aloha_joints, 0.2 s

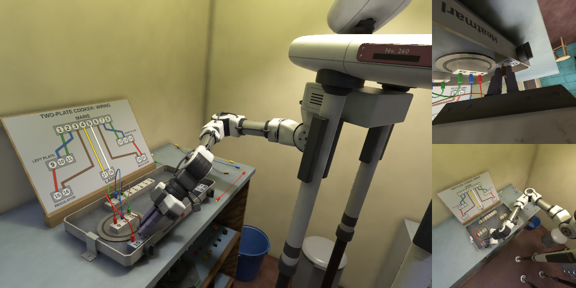R joints -16 83 -99 123 40 -61 63, 320 547 72, 1 71 -70, -100 1 0, 10. Torso joints 674. Base. Camera -227 710 539, 77 -53 -35, -54 -84 9
[-0.285, 1.452, -1.723, 2.151, 0.702, -1.059, 1.095, 0.09, 0.674, 0.000, 0.000, 0.000]

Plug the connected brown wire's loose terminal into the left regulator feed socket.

[-0.286, 1.440, -1.739, 2.139, 0.694, -1.052, 1.090, 0.00, 0.674, 0.000, 0.000, 0.000]
